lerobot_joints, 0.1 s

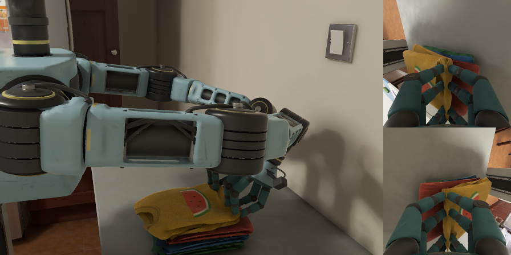R joints 86 11 -99 58 -64 100 47, 452 -56 878, -53 2 -85, -85 -2 53, 0, tips 19 -9 128, 19 8 128, -19 10 129, -19 -8 128. L joints 82 13 -93 60 -70 102 49, 451 59 879, -53 -3 -85, 85 -1 -53, 3, tips 19 9 128, 19 -11 129, -19 -10 129, -19 8 128. Torso joints 662. Base. Camera 151 -694 1292, 28 91 -30, 96 -28 2
{"right_j1.pos": 85.5, "right_j2.pos": 10.9, "right_j3.pos": -99.4, "right_j4.pos": 58.3, "right_j5.pos": -64.4, "right_j6.pos": 99.9, "right_j7.pos": 46.6, "right_grip.pos": 0, "right_thumb_x.pos": 18.9, "right_thumb_y.pos": -9.0, "right_thumb_z.pos": 128.2, "right_index_x.pos": 18.6, "right_index_y.pos": 7.6, "right_index_z.pos": 127.9, "right_middle_x.pos": -18.6, "right_middle_y.pos": 9.8, "right_middle_z.pos": 129.3, "right_ring_x.pos": -18.6, "right_ring_y.pos": -7.8, "right_ring_z.pos": 128.0, "left_j1.pos": 82.1, "left_j2.pos": 12.6, "left_j3.pos": -92.9, "left_j4.pos": 60.0, "left_j5.pos": -69.9, "left_j6.pos": 102.2, "left_j7.pos": 48.9, "left_grip.pos": 3, "left_thumb_x.pos": 18.9, "left_thumb_y.pos": 8.5, "left_thumb_z.pos": 127.6, "left_index_x.pos": 18.6, "left_index_y.pos": -11.1, "left_index_z.pos": 129.3, "left_middle_x.pos": -18.6, "left_middle_y.pos": -10.4, "left_middle_z.pos": 129.4, "left_ring_x.pos": -18.6, "left_ring_y.pos": 7.9, "left_ring_z.pos": 127.8, "t1.pos": 662.3, "forward.pos": 0.0, "left.pos": 0.0, "turn_left.pos": 0.0}

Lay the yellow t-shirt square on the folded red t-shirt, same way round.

{"right_j1.pos": 85.5, "right_j2.pos": 10.2, "right_j3.pos": -99.5, "right_j4.pos": 56.1, "right_j5.pos": -64.5, "right_j6.pos": 100.6, "right_j7.pos": 45.3, "right_grip.pos": 0, "right_thumb_x.pos": 18.9, "right_thumb_y.pos": 6.2, "right_thumb_z.pos": 120.0, "right_index_x.pos": 18.6, "right_index_y.pos": -16.3, "right_index_z.pos": 113.1, "right_middle_x.pos": -18.6, "right_middle_y.pos": -18.4, "right_middle_z.pos": 111.2, "right_ring_x.pos": -18.6, "right_ring_y.pos": 16.5, "right_ring_z.pos": 112.9, "left_j1.pos": 82.2, "left_j2.pos": 10.6, "left_j3.pos": -93.1, "left_j4.pos": 56.5, "left_j5.pos": -70.1, "left_j6.pos": 102.9, "left_j7.pos": 46.9, "left_grip.pos": 0, "left_thumb_x.pos": 18.7, "left_thumb_y.pos": -6.0, "left_thumb_z.pos": 120.7, "left_index_x.pos": 18.6, "left_index_y.pos": 16.0, "left_index_z.pos": 112.7, "left_middle_x.pos": -18.6, "left_middle_y.pos": 18.0, "left_middle_z.pos": 111.9, "left_ring_x.pos": -18.6, "left_ring_y.pos": -17.3, "left_ring_z.pos": 112.0, "t1.pos": 662.3, "forward.pos": -0.1, "left.pos": 0.2, "turn_left.pos": 0.0}
